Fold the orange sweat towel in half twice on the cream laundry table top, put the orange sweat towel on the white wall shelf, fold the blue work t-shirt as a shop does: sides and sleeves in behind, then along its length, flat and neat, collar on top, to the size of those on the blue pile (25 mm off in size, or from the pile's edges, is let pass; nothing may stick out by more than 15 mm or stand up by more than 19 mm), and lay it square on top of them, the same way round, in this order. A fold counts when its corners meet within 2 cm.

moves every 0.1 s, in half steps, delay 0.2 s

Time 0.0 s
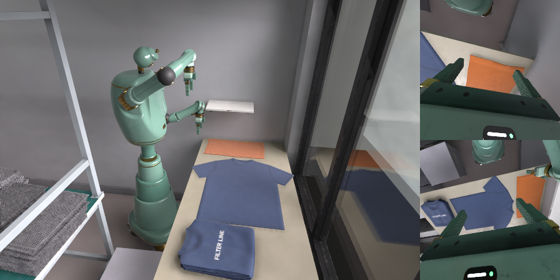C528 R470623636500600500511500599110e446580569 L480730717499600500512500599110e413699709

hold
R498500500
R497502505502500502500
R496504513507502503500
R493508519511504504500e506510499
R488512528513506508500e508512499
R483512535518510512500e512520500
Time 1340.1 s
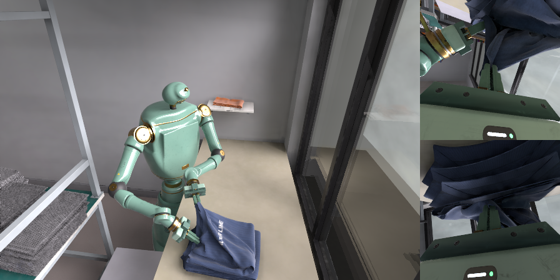C528 R490753458577562485519500598002e385709501 L489723484524524406597500525004e516715596

R498468498
R499460496 L498502500502500502500
R497456492 L498502498
R494454489 L498504498
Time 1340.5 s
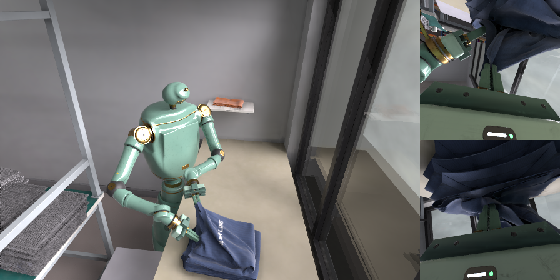C528 R490747458577562485519500598002e383706500 L488724484524525406597500525004e515715596

R492460485 L498504498
R491466483 L498504500502502500500
R489474481 L498502500
R487482478 L498502500
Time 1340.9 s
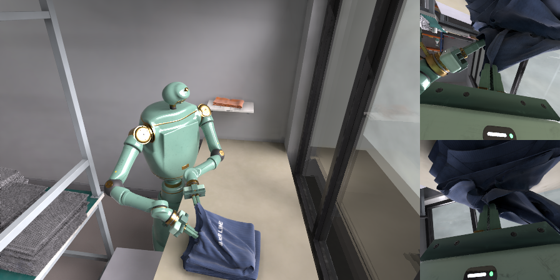C528 R488739454577562485519500598002e382702497 L488725484524526406597500524004e515715596

R483488468 L498504500
R478492461 L498504500502500500500
R476494459 L498506500
R476496461 L498506502502500502500
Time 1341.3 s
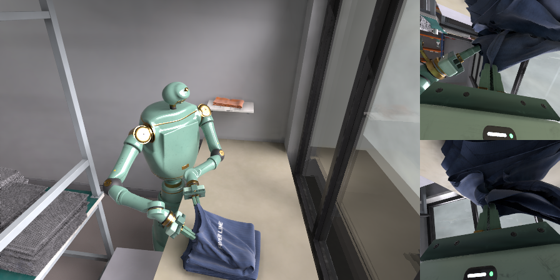C528 R484736446577562485519500598002e382700496 L488726483523527407597499524004e515715596

R480500475 L497510505504500501500
R484506490 L497514508504500501500
R488524504 L497522519506500501500
R490538512 L496530529508500503500e506512515
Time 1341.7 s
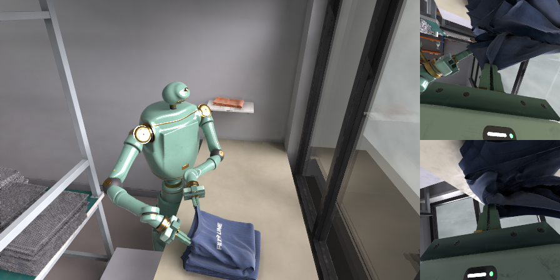C528 R480737442577562485519500598002e382699496 L487728484523529407597500524004e514715596

R492546515 L494536531508500503500e505514518
R494546513 L496540529510498503500e501516518
R496538511 L495540519510498503500e496512511
R495528507 L496540511508500503500e493506505
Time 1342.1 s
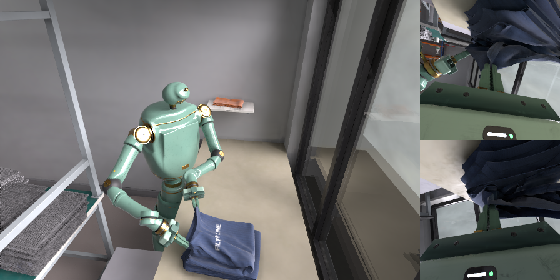C528 R479746445577562485519500598002e381703498 L486736490523536410597500524004e515718600

R495520505 L492540503508500503500e490502499
R495516505 L494542499510500503500
R496512503 L495538495508500503500
R498508500 L495532493508500501500
